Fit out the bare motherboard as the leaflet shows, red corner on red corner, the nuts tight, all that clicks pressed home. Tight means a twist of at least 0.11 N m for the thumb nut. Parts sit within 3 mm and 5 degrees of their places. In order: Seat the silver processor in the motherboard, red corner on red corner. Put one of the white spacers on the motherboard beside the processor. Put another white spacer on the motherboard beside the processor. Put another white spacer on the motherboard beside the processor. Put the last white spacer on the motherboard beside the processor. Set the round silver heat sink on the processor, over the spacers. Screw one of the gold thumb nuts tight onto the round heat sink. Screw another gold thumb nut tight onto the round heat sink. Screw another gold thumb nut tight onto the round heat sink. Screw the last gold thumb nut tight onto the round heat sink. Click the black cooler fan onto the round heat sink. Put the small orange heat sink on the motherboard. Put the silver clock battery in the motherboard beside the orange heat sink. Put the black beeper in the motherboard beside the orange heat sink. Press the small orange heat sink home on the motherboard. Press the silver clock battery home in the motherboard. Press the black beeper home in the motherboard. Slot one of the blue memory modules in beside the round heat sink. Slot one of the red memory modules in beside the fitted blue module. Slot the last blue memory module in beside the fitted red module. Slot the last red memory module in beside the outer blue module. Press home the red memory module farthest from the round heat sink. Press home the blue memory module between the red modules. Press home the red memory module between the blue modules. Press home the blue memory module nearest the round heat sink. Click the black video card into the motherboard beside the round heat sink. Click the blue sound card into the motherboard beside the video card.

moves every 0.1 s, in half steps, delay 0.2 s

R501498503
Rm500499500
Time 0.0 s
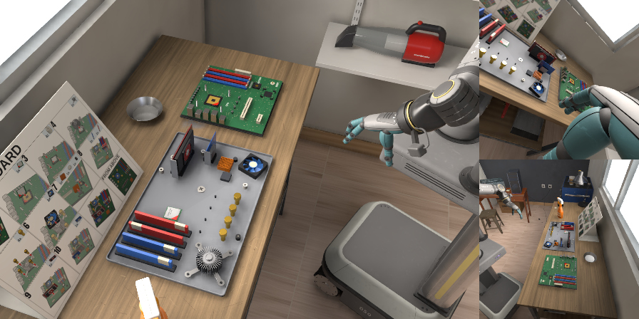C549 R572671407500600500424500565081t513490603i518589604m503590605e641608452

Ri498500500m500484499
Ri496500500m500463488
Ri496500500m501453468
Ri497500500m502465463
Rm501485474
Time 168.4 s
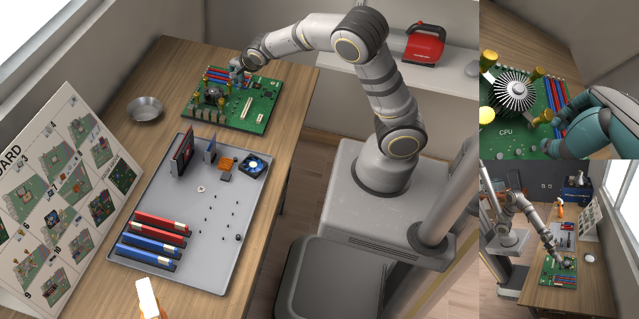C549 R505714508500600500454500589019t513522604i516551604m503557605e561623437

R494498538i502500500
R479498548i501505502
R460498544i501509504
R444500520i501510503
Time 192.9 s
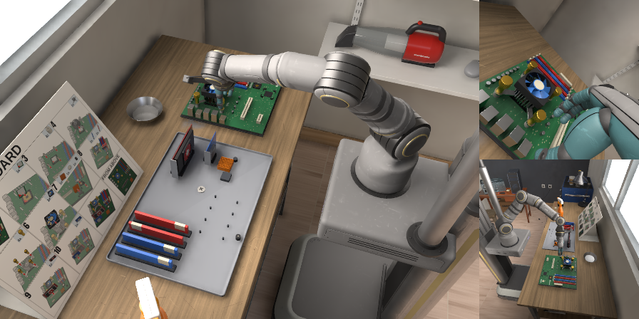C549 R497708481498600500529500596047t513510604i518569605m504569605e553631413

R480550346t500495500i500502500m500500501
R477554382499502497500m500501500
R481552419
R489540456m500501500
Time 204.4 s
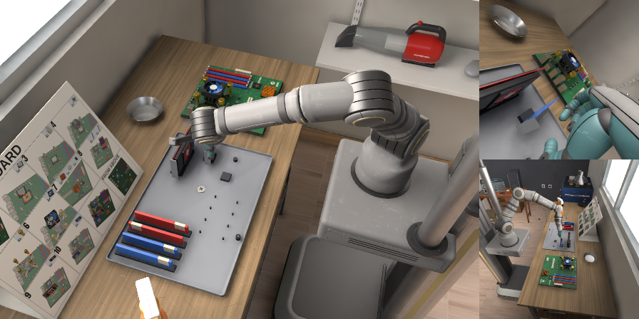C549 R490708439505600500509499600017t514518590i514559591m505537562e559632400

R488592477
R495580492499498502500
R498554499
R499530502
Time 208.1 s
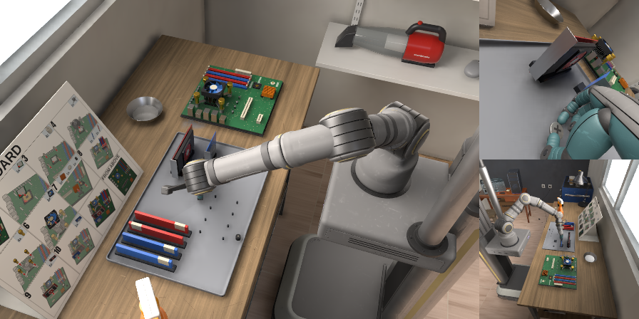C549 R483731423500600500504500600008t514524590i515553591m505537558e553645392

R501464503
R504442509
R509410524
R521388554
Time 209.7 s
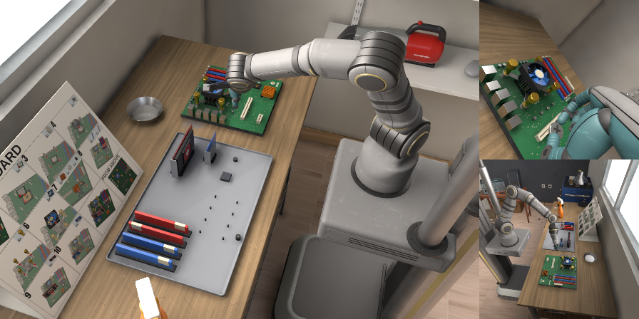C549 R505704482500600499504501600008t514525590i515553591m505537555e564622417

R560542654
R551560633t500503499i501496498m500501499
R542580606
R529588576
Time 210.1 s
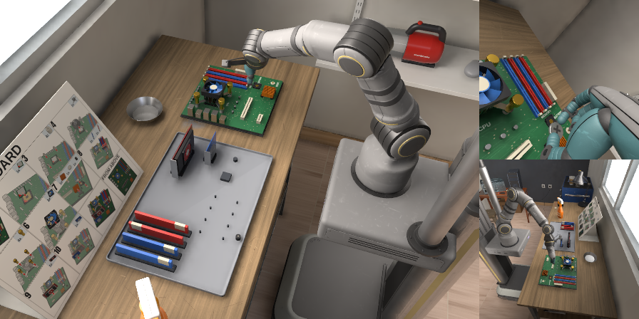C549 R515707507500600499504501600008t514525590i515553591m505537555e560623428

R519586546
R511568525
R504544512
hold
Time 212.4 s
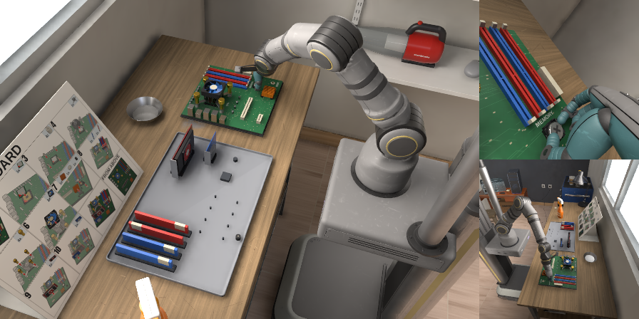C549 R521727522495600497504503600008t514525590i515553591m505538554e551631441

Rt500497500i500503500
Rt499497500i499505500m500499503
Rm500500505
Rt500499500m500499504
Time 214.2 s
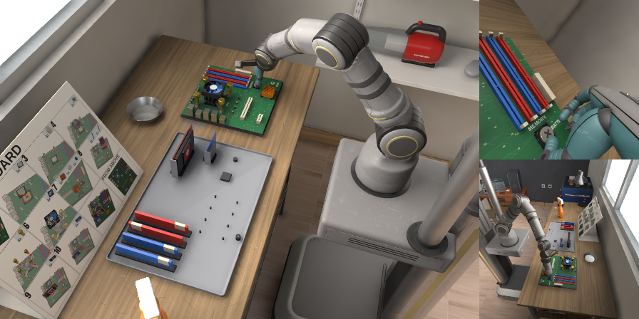C549 R521722522495600497504503600015t514520590i514559592m505537562e554629440

Rt501475509i500522507
Rt499480502i501516500
hold
Rt498495499
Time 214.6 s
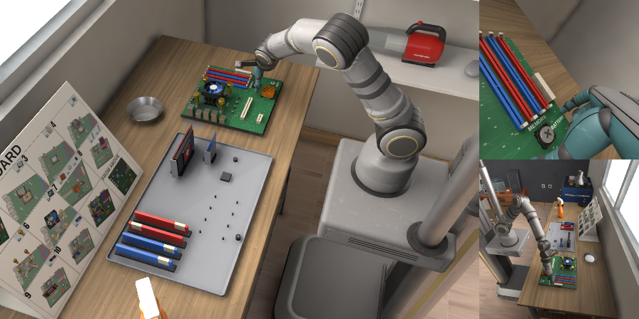C549 R521722522495600497504503600052t514497604i512585605m505537562e554629440

hold
Ri500503499
R499494495t500509501i500496500
R497482470500502500500t501512501i500490500
R493472438500504500500t500513501i500488500
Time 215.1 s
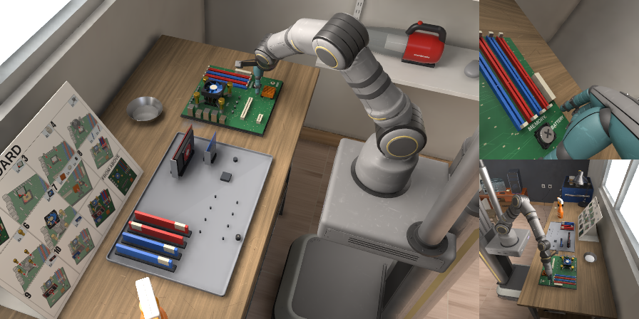C549 R521722522495600497504503600059t512490603i513586605m505537562e554629440

R487472390501506498500t500512500
R483476353501508498500t500512500i500492499
R482486327499510497500t500512500i500488500
R481492317499512497500t500511500i500487500
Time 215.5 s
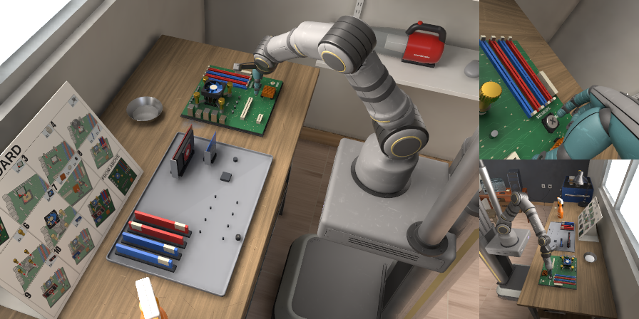C549 R519719512495600498506503600037t513506605i513573605m505537562e555627434

R482496312499512497500t500509500i500488500
R480498311499512497500t500508500i500495500
R481500309501510498500t500502500i500496500
R481500309502510497500t500501500i499500500
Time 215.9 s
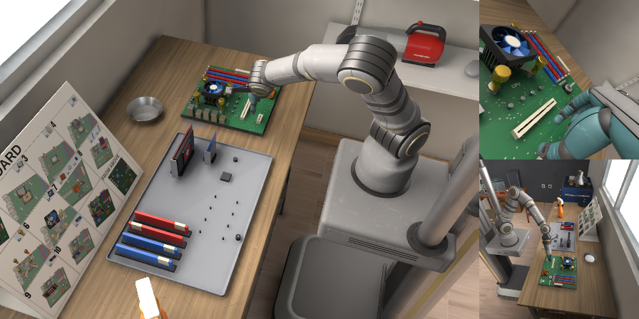C549 R516717485496600498511502599017t513518605i513558605m505537562e561624416

R481500309502510497500t500503499i500495499m500500499
R481500309500512496500t500501500i500499500m499500500
R481502309499512497500t500504499i501496499m500500499
R481502309499512497500t499500500i500501500m500500501
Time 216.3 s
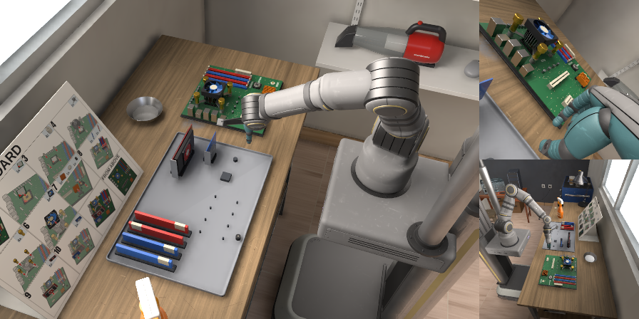C549 R513717456497600500517501599012t513522604i513555605m505537562e569625402

R481502309499510497500
R480502311499510497500t500499501
R480504318499510497500
R482508327499510497500
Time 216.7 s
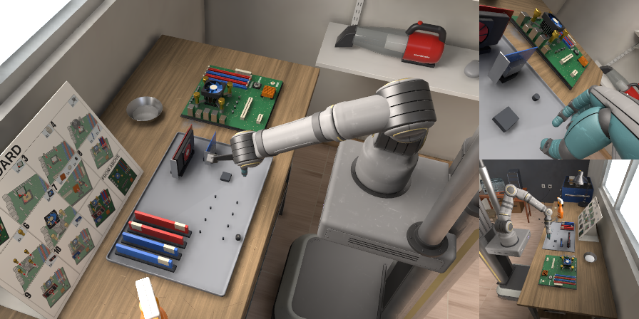C549 R510717428498600500523500597011t512522604i513556605m505537562e574628393

R484514339499510497500
R485520356
R490528387498506496500
R493530421
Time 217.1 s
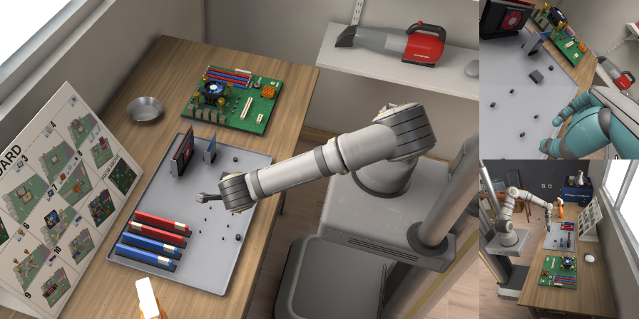C549 R508718405499600501527499596012t513522605i513556605m505537563e573635385

R496524456
hold
hold
hold
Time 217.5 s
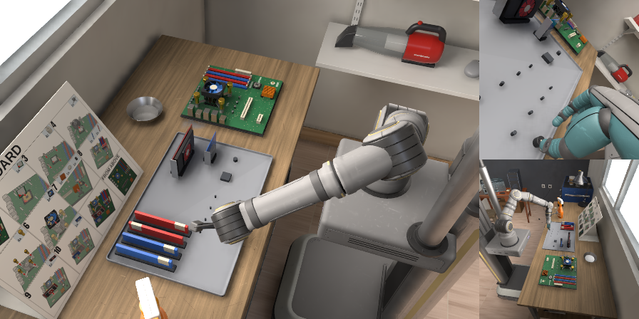C549 R507723389500600500530500596012t513522605i513556605m505537563e571642380

hold
R499498502
hold
R497508501
R497520498499502502500
R497526498
R498524499
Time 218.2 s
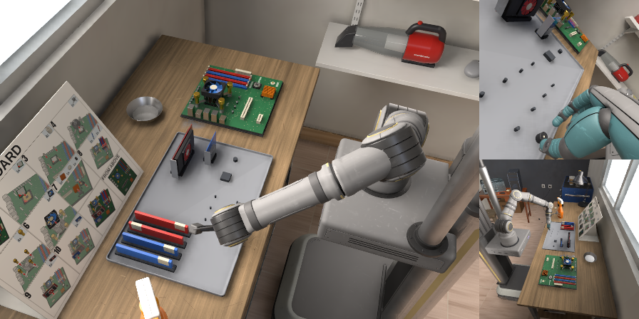C549 R507723389500600500530500596012t513522605i513556605m505537563e570643380

R499518502
hold
hold
hold
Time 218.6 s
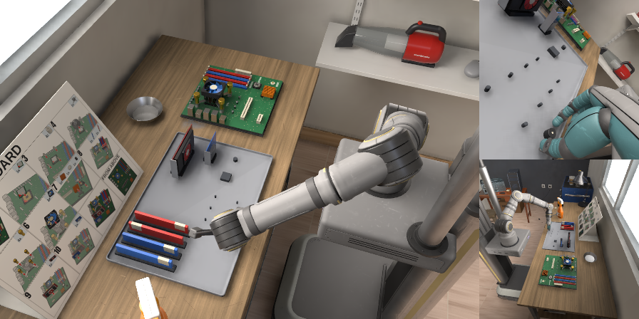C549 R506727388500600500530500595012t513522605i513556605m505537563e569645379

Rt500503499
Rt500507499i500497500
hold
Rt500505500
Rt500504500i500496500
Rt500503500
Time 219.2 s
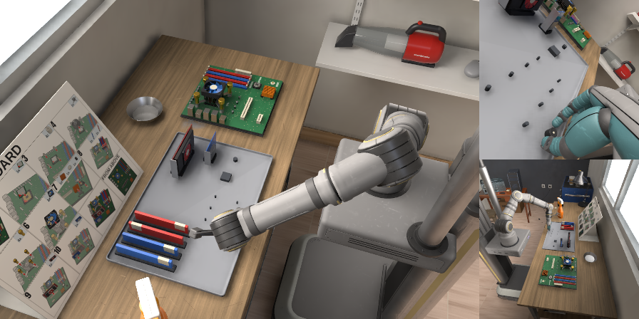C549 R506727388500600500530501595006t513527604i513554605m505537563e569645379

Rt500504500i500496500
Rt500504500i501495500
Rt500501499i500497499
Rt501504498i501494498m500500498
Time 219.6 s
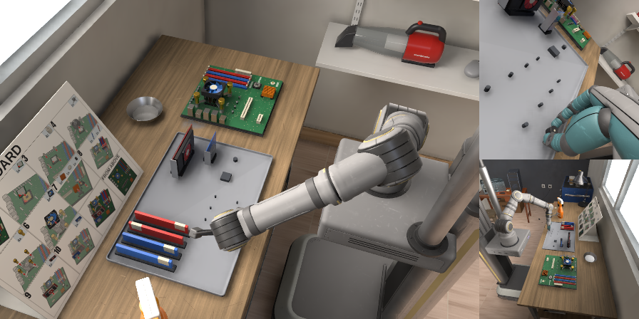C549 R506727389500600500530500595002t513530605i513553606m505537563e569645379

Rm500500497
Rt500506498i501494498
Rm500500497
R499488502
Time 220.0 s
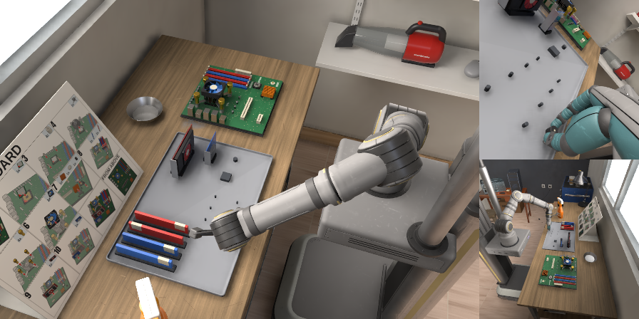C549 R506727389500600500530500595001t513531604i513552605m505537561e569645379

R499472502t501505499m500500497
R504446521
R509424547
R517418589
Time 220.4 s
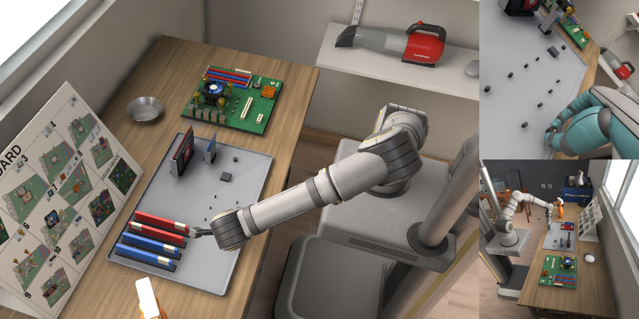C549 R506726388500600500530500595001t512531604i513551605m505537558e569644379

R524426628
R530448657
R536468675
R537484680
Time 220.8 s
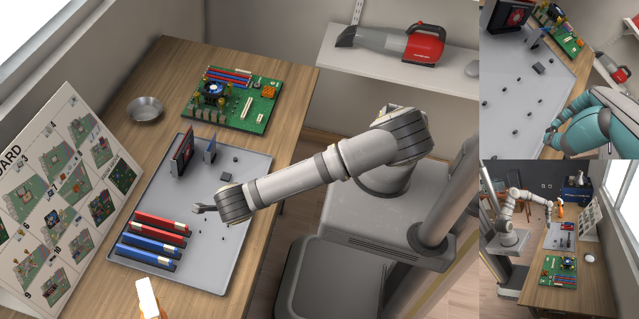C549 R508715398499600499530501595001t513531604i513551605m505537557e573635385

R538492683
R538498683
R539500684
R539500684
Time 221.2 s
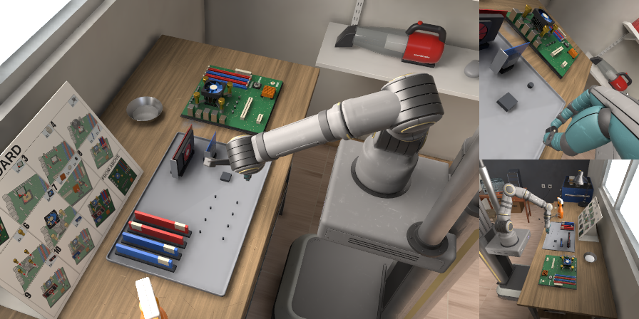C549 R513711424499600499531501595001t513531604i513551605m505537557e576626395

R538500686
R538500686
R537500685
R537500685
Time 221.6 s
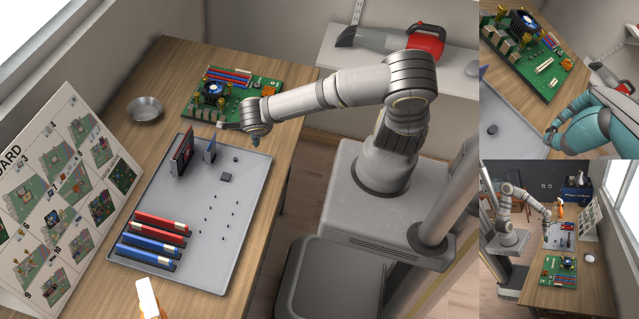C549 R518711452500600499530501595001t513531604i513551605m505537557e575621404

R536498686
R537500685
R536500682
R536506675
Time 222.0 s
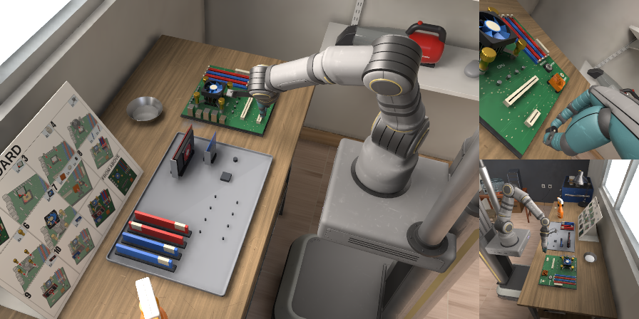C549 R523711476500600499530501595001t513531604i513551605m505537557e569621412

R532512668
R531524656
R527536642
R522548611
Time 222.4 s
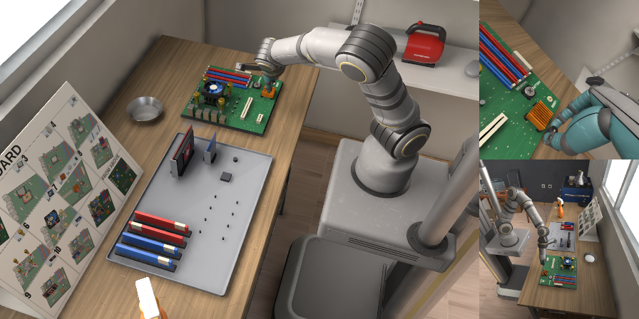C549 R528711502500600499531501595001t513531604i513551605m505537557e560623424

R514554578
R508546545
hold
R501514510
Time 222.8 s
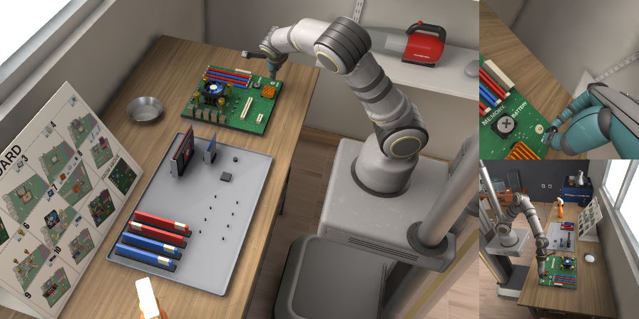C549 R533717523500600499530501595001t513531604i513551605m505537557e553629436

hold
hold
hold
R500506500502500501500
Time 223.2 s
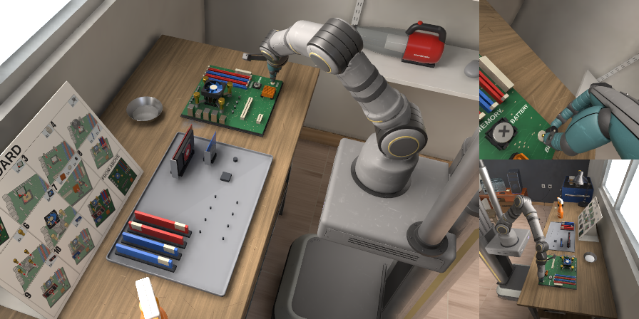C549 R533721526500600500530501595001t513531604i513551605m505537557e551631439

R501512498504500500500
R501518498
R501518498
R500514500502500501500
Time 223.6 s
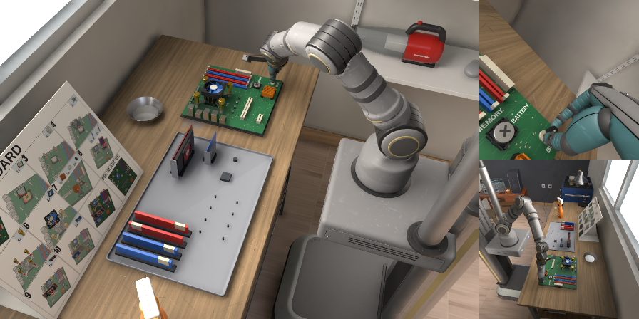C549 R533722526499600501530500595001t513531604i513551605m505537557e550632439

hold
R500506500
hold
hold
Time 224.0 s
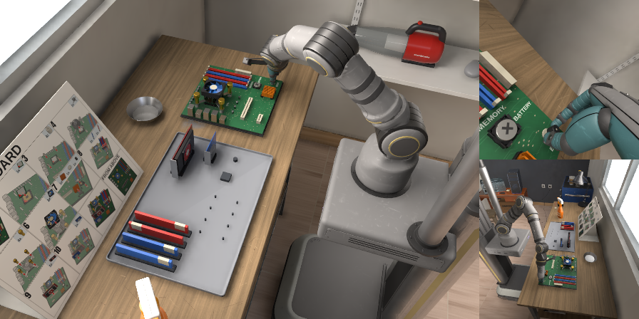C549 R533724526499600502530499595000t513531604i513551605m505537557e549633438

R500496500
R500490500
hold
R500492500
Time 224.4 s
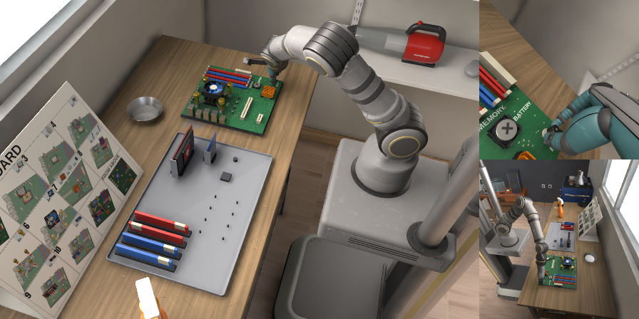C549 R533724526499600502530499595000t513531604i513551605m505537557e549633438

Rt501506498i500495499m500500499
hold
hold
hold
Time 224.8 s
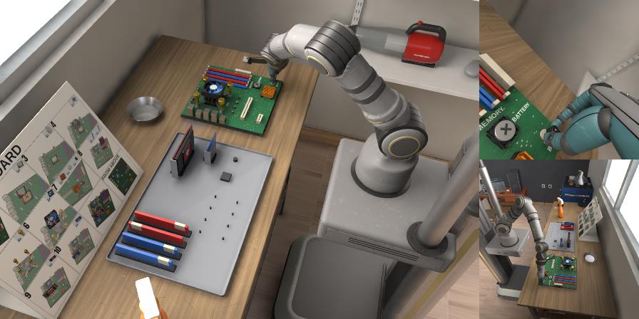C549 R533723526499600502530499595001t513531604i513551605m505537556e550632438

R498500499508500495500
R495502497512500491500
R494504494520498486500
R494502494520498486500
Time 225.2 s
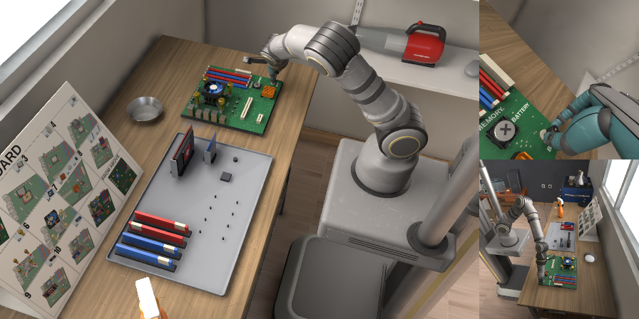C549 R533723526500600503530497595000t513531604i513552605m505537556e550632438

R496502495516500489500
hold
hold
hold
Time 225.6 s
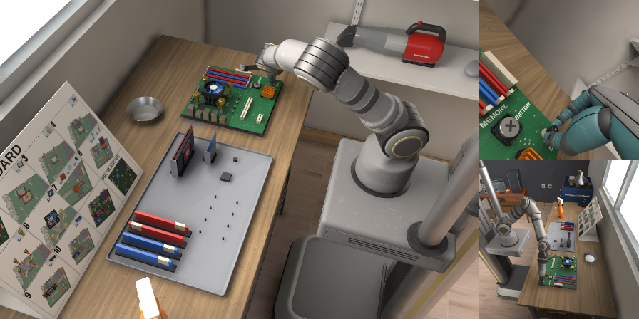C549 R533723525506599512529486595000t513531604i513552605m505537556e545637432

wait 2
R499500502500498500500
hold
R499502502
R500504500
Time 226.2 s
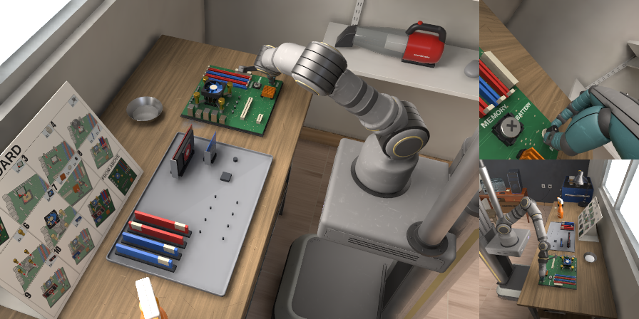C549 R533723525507599514530485594000t513531604i513552605m505537556e543638430

R500506500
hold
hold
hold
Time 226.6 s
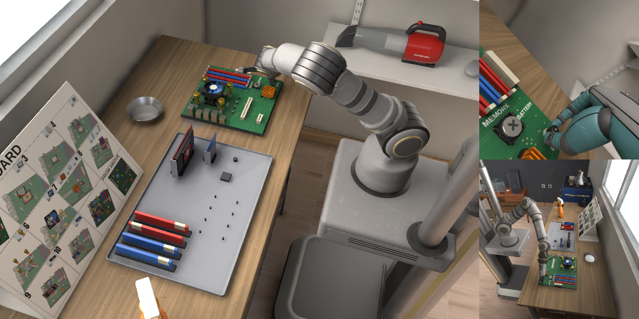C549 R533724525507599514529485595000t513531604i513552605m505537556e543638430

hold
Rt500503499i500497499
Rt500499500i500499500
Ri500501500
Rt500498500i500502500
Rt500498500i500502500
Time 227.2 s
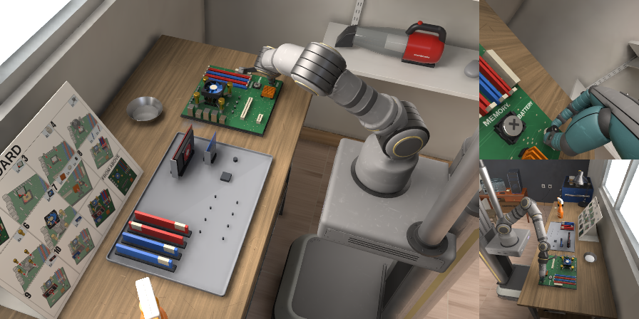C549 R533724525507599514529485595001t513531604i513552606m505537556e543639430

Rt500497500i500503500
Ri500502500
Ri499500500
Rt501498500i500499500
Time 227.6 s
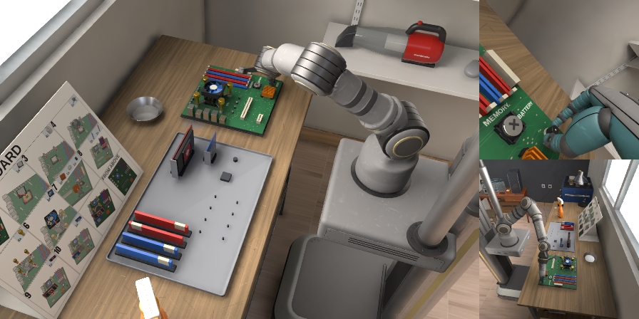C549 R533724525507599514529485595004t513529604i513555606m505537556e543639430

hold
R500492500
R500474500
R502466501t500498501m500500501
Rm500499503
R501484503t499499500
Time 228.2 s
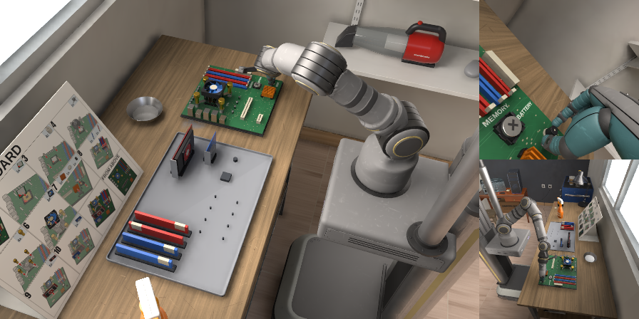C549 R533724525507599514529485595007t514527604i513555606m505537556e544638430

Rm500499503
Rm500500502
Rm500500502
Rm500500502
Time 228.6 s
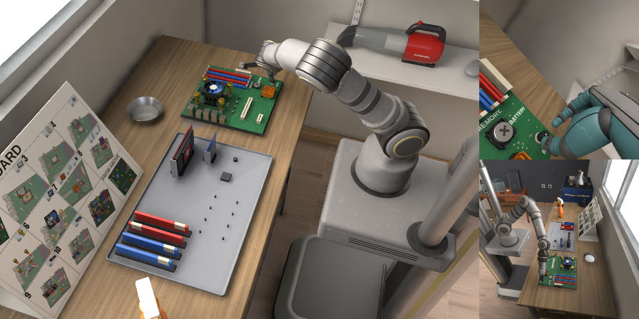C549 R533720525507599514529485595008t513525604i513555606m505536559e545636430

R500500500t503501500i500502500m500500502
Rt523511498i499519500m499501513
Rt539527487i502543493m497525540
Rt538541474i506555481m496570537
Rt517547464i508543478m498585512
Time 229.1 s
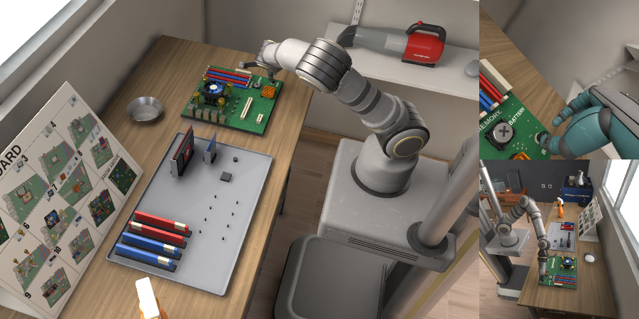C549 R533719525507599514529485595008t520527605i513560606m505535565e545636430

Rt496539469i508524483m501564488
Rt489523481i505509491
Rt492508495i501500500m501507494
Rt497495504i495481515m500484509
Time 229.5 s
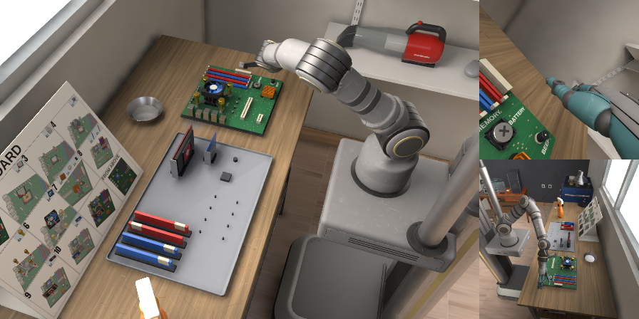C549 R533719525507599514529485595027t557577569i520617586m502617596e545636430

Rt495483510i492456523m500444513
Rt487471510i494436516m501420486
Rt477464502i498444505m502436464
Rt477469495m502470464
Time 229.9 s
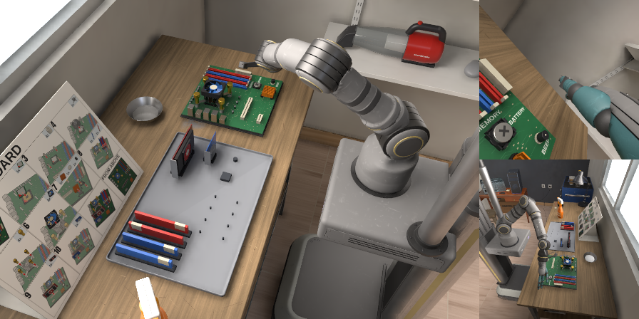C549 R533719525507599514529485595007t547579569i517597600m503601603e545636430

Rt483478494
Rt492490497i500494498m500498494
Rm500500495
R497494493496500502500t497498499
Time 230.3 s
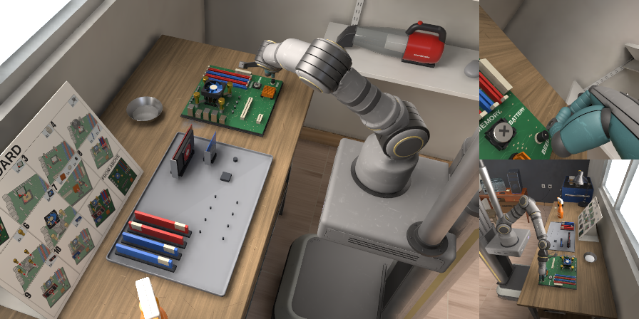C549 R533719525507599514529485595000t523542570i514544606m505537567e545636430

R493484480492500505500
R489480461487500506500
R485482442482500510500
R484492437479500511500
